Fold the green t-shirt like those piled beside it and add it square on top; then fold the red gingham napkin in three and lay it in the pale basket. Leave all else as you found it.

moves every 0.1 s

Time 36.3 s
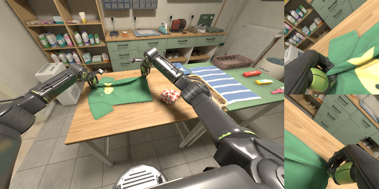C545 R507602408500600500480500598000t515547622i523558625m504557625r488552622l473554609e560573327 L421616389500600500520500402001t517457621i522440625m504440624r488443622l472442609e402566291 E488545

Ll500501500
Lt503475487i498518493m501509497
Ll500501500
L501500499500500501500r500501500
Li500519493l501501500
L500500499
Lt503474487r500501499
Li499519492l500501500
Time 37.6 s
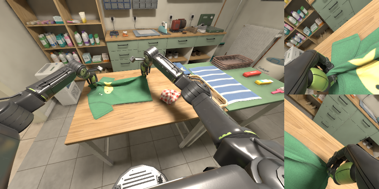C545 R507601408500600500480500598000t515547622i523558625m504557625r488552622l473554609e560572327 L421610389500600500520500402001t517457622i521441625m504441625r488446622l473444609e402564291 E488545

R500490499 L500476500
R500490500 L500475500
R500489500 L500476501
R500487500501500500500 L500476501
R501486501 L500476502501500500500
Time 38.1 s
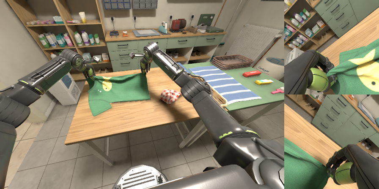C545 R507595408500600501480499598000t515547622i523558625m504557625r488552622l473554609e560569328 L421598390500600500520500402001t517457622i521441625m504441625r487446622l473444609e403558292 E488545

R501485502503500501500 L500475502503500500500e501488501
R500483503504500501500 L500475503504500501500e500488501
R500482503505500501500 L499476503505500501500e501490502
R499481503506500501500 L499477504506500501500
R499480504506500502500 L499476504507500501500
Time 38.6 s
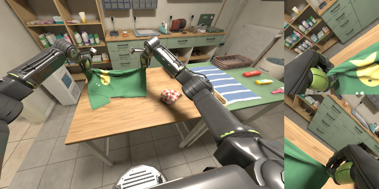C545 R506587410499600508480492598000t515547622i523558625m504557625r488552622l473554609e560567328 L420586392498600508520508402001t517457622i521440625m504441625r487446622l473444609e402553292 E488545

R499479504507500502500 L499477504507500502500
R499478504508500501500 L499476504507500502500
R499478504508500501500 L499476504508500502500
R499478505508500502500 L499476504508500501500
R499478504508499502500 L499477505508500501500
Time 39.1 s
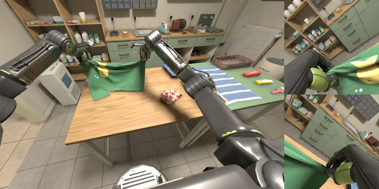C545 R505575414495597524480476595000t515547622i523558625m504557625r488552622l473554609e561564329 L419572396495597523520524405001t517457622i521440626m503441625r487446622l473444609e401550291 E488545

R499478504507500502500 L500477505508500502500
R500478504507500502500e501490502 L500477504507500502500
R499478504507500501500e501492500 L500476503507500501500l500501500
R500479503507500501500e499494501 L500476503507500501500
R499479503507500502500 L499477503506500502500m501510496
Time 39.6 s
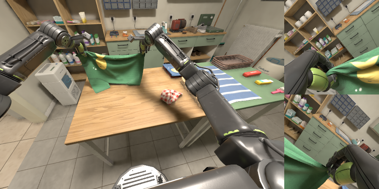C545 R505563418493593536481463591000t515547622i523558625m504556625r488552622l473554609e562561329 L419560400493593536519537409001t517456622i521440626m503441625r487446622l473445609e401547290 E488545

R500478503507500502500 L500476503506500502500
R500478502506500501500 L500476503507500501500i499521492e502491501
R500478503506500501500 L500477502507500501500
R500478503507500501500 L499477502507500501500r500501500
R500478502507500502500 L500477503506500502500t501473486
